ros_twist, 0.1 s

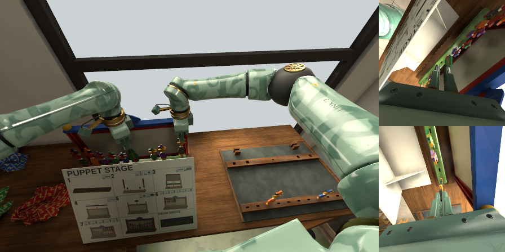R 493 -116 239, -1 0 -100, 98 -19 -1, 4. L 501 92 261, 0 1 -100, 96 30 0, 11. Base. Camera 106 -25 684, 69 -22 -69, -31 -95 0

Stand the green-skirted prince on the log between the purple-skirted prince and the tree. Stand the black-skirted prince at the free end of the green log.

right_twist: {linear: {x: -0.002, y: -0.003, z: -0.023}, angular: {x: 0.00, y: 0.00, z: 0.04}}
right_gripper: {position: 0.000}
left_twist: {linear: {x: 0.000, y: 0.000, z: 0.000}, angular: {x: 0.00, y: 0.00, z: 0.00}}
left_gripper: {position: 0.011}
cmd_vel: {linear: {x: 0.000, y: 0.000}, angular: {z: 0.00}}
